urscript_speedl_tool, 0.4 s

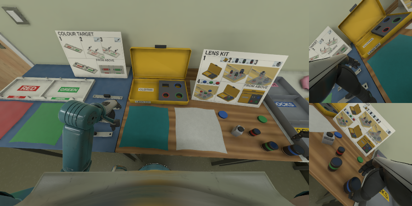R 648 480 96, 0 100 0, 0 0 100, 62, tips 15 8 124, 21 85 126, 4 85 125. L -184 445 231, 0 100 -4, 0 -4 -100, 96, tips 15 12 123, 21 -106 124, 4 -106 125. Base. Head 0 55. Camera 557, 0 82 57, 100 0 0

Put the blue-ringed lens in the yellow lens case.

speedl(in_tool([-0.002, -0.001, 0.050, 0.00, 0.00, 0.00]), a=5) # right
rq_move(115) # right
set_thumb([0.001, 0.014, 0.000]) # right
set_index([0.000, -0.011, 0.000]) # right
set_middle([0.000, -0.011, 0.000]) # right
speedl(in_tool([0.000, 0.000, 0.000, 0.00, 0.00, 0.00]), a=5) # left
rq_move(0) # left
set_thumb([0.000, 0.000, 0.000]) # left
set_index([0.000, 0.000, 0.000]) # left
set_middle([0.000, 0.000, 0.000]) # left
set_base([0.000, 0.000, 0.000])
set_head([0.00, 0.00])
